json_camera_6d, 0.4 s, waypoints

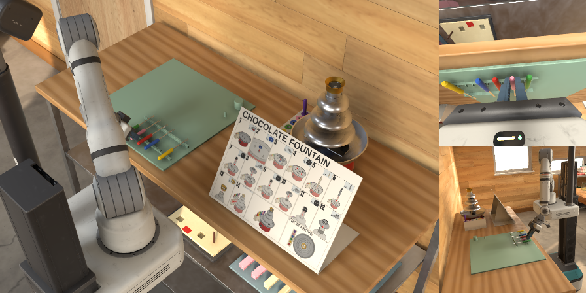R -288 -38 2033, 43 30 85, -71 -46 52, 11. Base. Camera 1384, -3 -73 -68
{"arm": {"position": [-0.288, -0.038, 2.033], "rotation": [-0.553, 0.833, -0.013, -0.713, -0.465, 0.525], "gripper": 0.011}, "base": [0.000, 0.000, 0.000]}

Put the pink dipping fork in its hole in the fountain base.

{"arm": {"position": [-0.229, -0.114, 1.964], "rotation": [-0.766, 0.589, 0.256, -0.433, -0.768, 0.472], "gripper": 0.000}, "base": [0.000, 0.000, 0.000]}
